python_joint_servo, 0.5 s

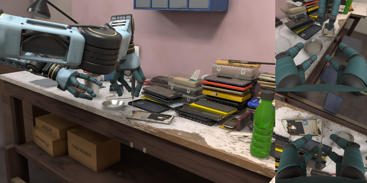R joints 76 34 -71 80 -110 93 109, 578 -189 794, 13 -3 -99, -40 91 -8, 44, tips 19 -30 131, 19 30 131, -19 10 129, -19 -14 131. L joints 61 37 -86 108 -154 25 -48, 514 -62 778, 52 -74 -42, -82 -57 0, 87, tips 19 52 131, 19 -51 131, -19 -18 131, -19 18 131. Torso joints 541. Camera -100 -897 1070, 68 68 -27, 71 -71 1
right.servo_j([1.321, 0.600, -1.246, 1.401, -1.921, 1.630, 1.895])
right.gripper.move(0.044)
right.move_thumb(0.019, -0.030, 0.131)
right.move_index(0.019, 0.030, 0.131)
right.move_middle(-0.019, 0.010, 0.129)
right.move_ring(-0.019, -0.014, 0.131)
left.servo_j([1.060, 0.648, -1.501, 1.884, -2.691, 0.434, -0.836])
left.gripper.move(0.087)
left.move_thumb(0.019, 0.052, 0.131)
left.move_index(0.019, -0.051, 0.131)
left.move_middle(-0.019, -0.018, 0.131)
left.move_ring(-0.019, 0.018, 0.131)
torso.move(0.541)

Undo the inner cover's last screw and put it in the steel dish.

right.servo_j([1.325, 0.420, -1.215, 1.221, -2.010, 1.768, 2.845])
right.move_middle(-0.019, -0.005, 0.122)
right.move_ring(-0.019, 0.004, 0.123)
left.gripper.move(0.086)
left.move_thumb(0.019, 0.051, 0.131)
left.move_middle(-0.019, -0.018, 0.130)
left.move_ring(-0.019, 0.018, 0.130)
